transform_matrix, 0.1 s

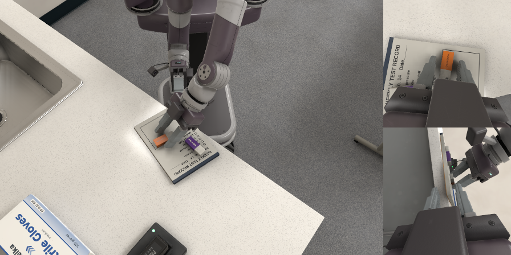R 444 -100 914, 100 -7 -1, 1 0 100, 34. L 576 -147 938, 29 -60 -75, -90 -44 0, 44. Camera 1038 -115 1739, -52 4 -86, 10 100 -1
right matrix: 0.068 0.007 0.998 0.444 0.998 -0.004 -0.068 -0.100 0.003 1.000 -0.007 0.914; gripper: 0.034
left matrix: 0.328 -0.899 0.289 0.576 -0.674 -0.437 -0.595 -0.147 0.662 0.001 -0.750 0.938; gripper: 0.044

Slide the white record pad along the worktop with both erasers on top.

right matrix: 0.069 0.006 0.998 0.441 0.998 -0.004 -0.069 -0.102 0.003 1.000 -0.006 0.914
left matrix: 0.328 -0.898 0.292 0.597 -0.675 -0.439 -0.592 -0.167 0.661 -0.003 -0.751 0.931
